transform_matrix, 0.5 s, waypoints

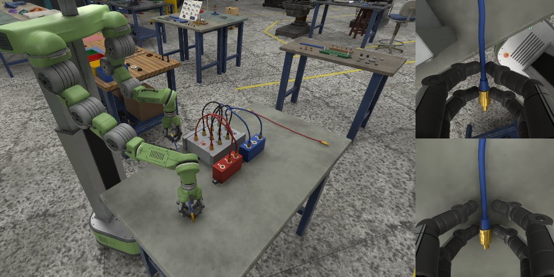R 639 -290 15, 1 -1 -100, 85 53 0, 16, tips 18 -16 147, 18 16 147, -18 16 147, -18 -16 147. L 383 89 55, -1 2 -100, -82 -58 0, 3, tips 18 7 146, 18 -12 147, -18 -13 145, -18 12 144. Base. Camera 908 -848 852, -26 75 -60, 95 32 -1
right matrix: -0.526 0.850 0.012 0.639 0.850 0.526 -0.013 -0.290 -0.017 0.004 -1.000 0.015; gripper: 0.016; thumb: 0.018 -0.016 0.147; index: 0.018 0.016 0.147; middle: -0.018 0.016 0.147; ring: -0.018 -0.016 0.147
left matrix: 0.576 -0.817 -0.008 0.383 -0.817 -0.576 0.016 0.089 -0.017 -0.002 -1.000 0.055; gripper: 0.003; thumb: 0.018 0.007 0.146; index: 0.018 -0.012 0.147; middle: -0.018 -0.013 0.145; ring: -0.018 0.012 0.144
base: 0.000 0.000 0.000

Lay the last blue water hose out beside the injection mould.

right matrix: -0.526 0.850 0.012 0.639 0.850 0.526 -0.012 -0.289 -0.016 0.004 -1.000 0.012; gripper: 0.000; thumb: 0.018 -0.006 0.147; index: 0.018 0.007 0.147; middle: -0.018 0.015 0.146; ring: -0.018 -0.015 0.146
left matrix: 0.576 -0.817 -0.010 0.383 -0.817 -0.576 0.016 0.089 -0.019 -0.002 -1.000 0.055; gripper: 0.000; thumb: 0.019 -0.038 0.107; index: 0.018 0.045 0.088; middle: -0.018 0.040 0.094; ring: -0.018 -0.040 0.095
